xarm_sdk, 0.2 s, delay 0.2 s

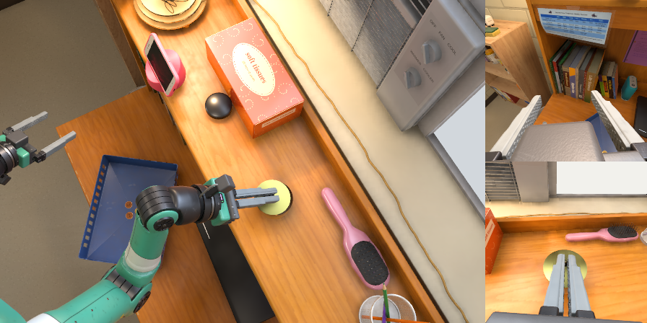R 453 -338 640, 65 -55 -52, -65 -76 0, 4. L 336 200 484, 84 0 -54, 0 -100 0, 80. Base. Camera 241 -416 1550, 25 17 -95, 57 -82 0
right.set_servo_cartesian([453.2, -337.6, 639.8, -179.9, -58.4, -40.7])
right.set_gripper_position(46)
left.set_servo_cartesian([335.6, 199.8, 484.3, 180.0, -57.3, 0.0])
left.set_gripper_position(850)
base.move(0.0, 0.0, 0.0)

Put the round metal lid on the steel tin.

right.set_servo_cartesian([457.1, -340.3, 629.1, -179.9, -58.4, -40.7])
right.set_gripper_position(0)
left.set_servo_cartesian([335.6, 199.7, 484.3, 180.0, -57.3, -0.1])
base.move(0.0, -0.2, 0.0)
